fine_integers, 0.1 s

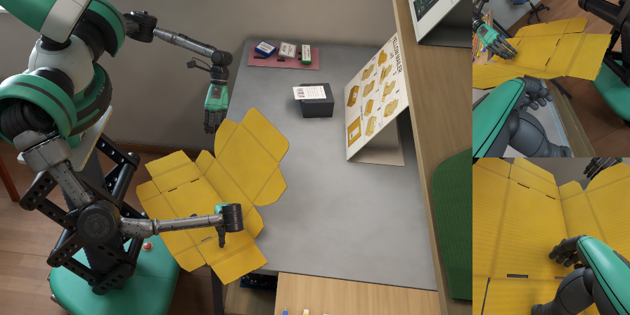R 460 -158 817, -8 0 -100, -24 97 2, 76, tips 15 1 124, 21 92 125, 4 93 125, -12 93 121, -27 90 109. L 358 258 881, -6 4 -100, 0 100 4, 75, tips 15 -2 125, 21 -92 125, 4 -91 125, -12 -92 122, -27 -94 107. Base. Camera 646 -1051 2000, -11 71 -70, 99 14 -1
45952,-15834,81737,3638,-30418,-189,7588,1496,136,12418,2100,9191,12540,363,9257,12512,-1234,9265,12140,-2691,9030,10872,35818,25791,88099,-28,-30799,-653,7469,1500,-193,12461,2097,-9175,12538,405,-9149,12507,-1248,-9210,12163,-2750,-9398,10746,0,0,0

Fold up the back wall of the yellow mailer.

45908,-16092,80961,3547,-30266,-69,7267,1292,338,12426,2106,9159,12542,333,8949,12639,-1239,9244,12141,-2781,9417,10707,35413,26385,88719,-30,-30778,-662,7475,1504,-274,12473,2100,-9208,12540,402,-9167,12549,-1246,-9227,12162,-2763,-9354,10770,13,-8,-1
